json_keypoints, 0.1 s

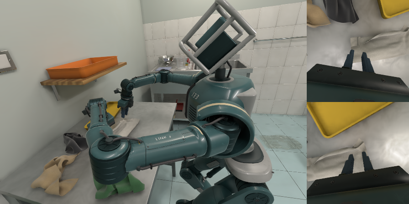R 556 -102 888, 30 -2 -95, -10 -99 -1, 26. L 550 135 900, 25 -21 -94, -44 -90 8, 24. Base. Camera 121 606 1330, 28 -86 -42, -96 -26 -10
{"right": {"points": [520.3, -99.4, 1002.1, 558.3, -79.1, 887.8, 553.6, -124.8, 887.4]}, "left": {"points": [519.1, 159.9, 1013.0, 540.0, 115.1, 901.5, 559.1, 154.4, 897.9]}, "base": [0.0, 0.0, 0.000]}

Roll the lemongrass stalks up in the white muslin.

{"right": {"points": [520.0, -88.1, 1005.6, 554.0, -67.5, 890.1, 549.4, -113.2, 889.7]}, "left": {"points": [517.4, 175.9, 1016.6, 529.8, 124.7, 906.6, 554.5, 160.6, 901.5]}, "base": [0.1, 0.1, 0.000]}
